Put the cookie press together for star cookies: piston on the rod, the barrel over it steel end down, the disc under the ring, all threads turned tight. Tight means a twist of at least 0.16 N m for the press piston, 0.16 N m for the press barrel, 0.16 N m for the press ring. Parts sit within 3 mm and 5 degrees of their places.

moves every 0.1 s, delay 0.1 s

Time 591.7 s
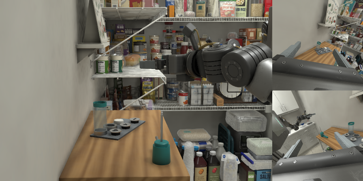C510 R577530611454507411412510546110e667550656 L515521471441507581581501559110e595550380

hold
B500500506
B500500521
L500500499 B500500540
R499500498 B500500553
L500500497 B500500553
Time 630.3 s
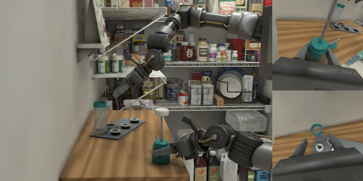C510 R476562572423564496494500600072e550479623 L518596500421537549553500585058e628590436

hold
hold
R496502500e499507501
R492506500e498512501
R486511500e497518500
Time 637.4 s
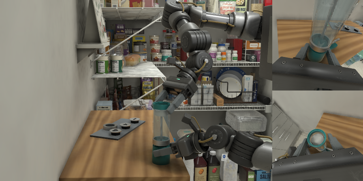C510 R518561499437564456443500582071e538481578 L518596500421537549553500585058e628590436

R501500500501500499500
R501502499505500492500
R500503499511497485500e504479493
R501503498517481481500e505476507
R504502497519462482500
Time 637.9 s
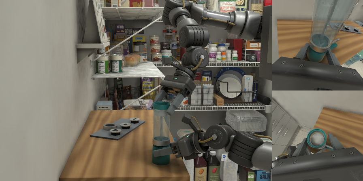C510 R519563498452579461436499577071e539476577 L518596500421537549553500585058e628590436

R505501499520450484500
R504501501522446487500
R504501501524447491500e507479456
R503500501526447496500e512477437
R500499502526447501500
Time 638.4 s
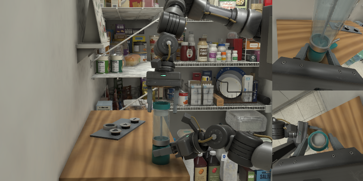C510 R520563499499597477400499500071e542467567 L518596500421538549553500585058e628590436

R498499503524447505500e517490435
R498499503516447505500e511499459
R500500502507447503500e504503483
R500501502501447501500e501500496
R500500502500450500500
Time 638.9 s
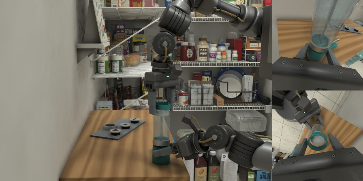C510 R519563500500600500438500422071e547465549 L518596500421537549553500585058e628590436

R500500500500467500500
R501500500500486500460
R501500500500497500460
R500499501500500500460
R500500501500500500460
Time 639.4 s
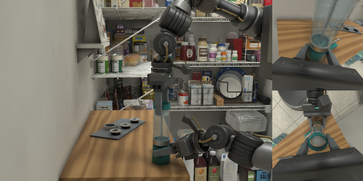C510 R520563499500600500464500407055e548463548 L518596500422537549553500585058e628590436

R500500500500504500490
R500500500500523500490
R500500500500544500490
R500500501500556500500
R500500501500559500500
